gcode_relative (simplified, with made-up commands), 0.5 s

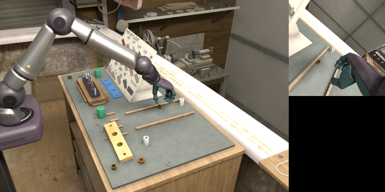R 683 -101 112, -1 0 -100, 100 9 -1, 34, tips 15 22 125, 21 71 125, 4 71 125, -12 72 122, -28 74 109. Base. Camera 152 -1052 792, 36 77 -52, 91 -42 0

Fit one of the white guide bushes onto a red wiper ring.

G91 G1 X104.2 Y41.1 Z-23.6 A-0.2 B-0.4 C-3.7 S33.9
